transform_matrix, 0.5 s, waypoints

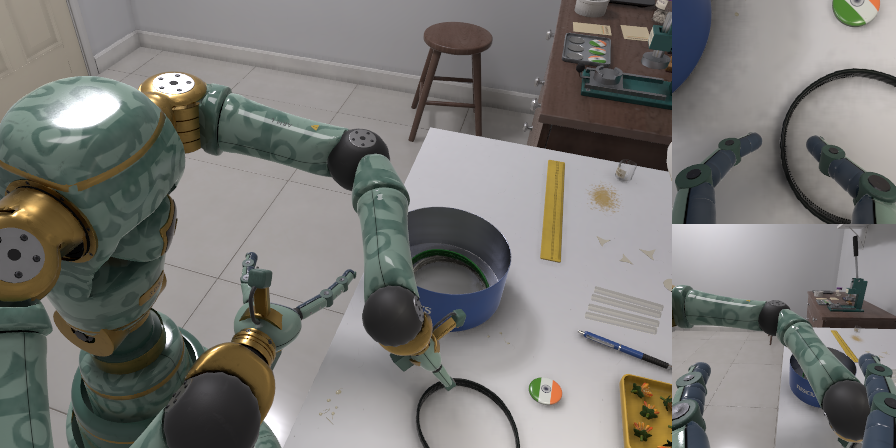R 362 -92 1051, -4 100 -7, 100 5 7, 83, tips 0 -50 96, 0 49 97. L 506 32 792, 36 34 -87, 68 -73 0, 26, tips 0 19 96, 0 -18 97. Camera 525 -439 1436, -26 71 -65, 94 34 0
right matrix: -0.069 0.997 -0.043 0.362 0.066 0.047 0.997 -0.092 0.995 0.066 -0.069 1.051; gripper: 0.083; thumb: 0.000 -0.050 0.096; index: 0.000 0.049 0.097
left matrix: 0.638 0.680 0.362 0.506 0.591 -0.733 0.336 0.032 0.494 -0.001 -0.869 0.792; gripper: 0.026; thumb: 0.000 0.019 0.096; index: 0.000 -0.018 0.097

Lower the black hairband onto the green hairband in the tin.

right matrix: -0.070 0.997 -0.043 0.362 0.067 0.047 0.997 -0.093 0.995 0.067 -0.070 1.051
left matrix: 0.637 0.680 0.363 0.506 0.591 -0.733 0.336 0.033 0.495 0.000 -0.869 0.762
